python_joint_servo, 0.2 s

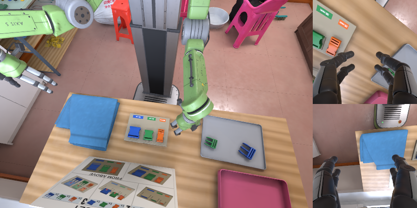R joints 32 -27 82 59 117 151 -5, 400 -396 257, 0 0 -100, 0 100 0, 126, tips 18 -74 147, 18 74 147, -18 74 147, -18 -74 147. L joints 7 -30 54 70 39 -116 -25, 404 239 87, 0 0 -100, -55 83 0, 51, tips 18 34 147, 18 -34 147, -18 -34 146, -18 33 147. Torso joints 830. Base. Camera 603 161 733, -41 -10 -91, -21 98 -2
right.servo_j([0.555, -0.473, 1.429, 1.033, 2.046, 2.639, -0.081])
right.gripper.move(0.126)
right.move_thumb(0.018, -0.074, 0.147)
right.move_index(0.018, 0.074, 0.147)
right.move_middle(-0.018, 0.074, 0.147)
right.move_ring(-0.018, -0.074, 0.147)
left.servo_j([0.130, -0.516, 0.938, 1.227, 0.675, -2.023, -0.441])
left.gripper.move(0.051)
left.move_thumb(0.018, 0.034, 0.147)
left.move_index(0.018, -0.034, 0.147)
left.move_middle(-0.018, -0.034, 0.146)
left.move_ring(-0.018, 0.033, 0.147)
torso.move(0.830)
base.move(0.000, 0.000, 0.000)

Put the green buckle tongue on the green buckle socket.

right.servo_j([0.555, -0.475, 1.430, 1.034, 2.045, 2.639, -0.081])
left.servo_j([0.275, -0.434, 0.930, 1.140, 0.656, -2.004, -0.325])
left.gripper.move(0.053)
left.move_ring(-0.018, 0.034, 0.147)
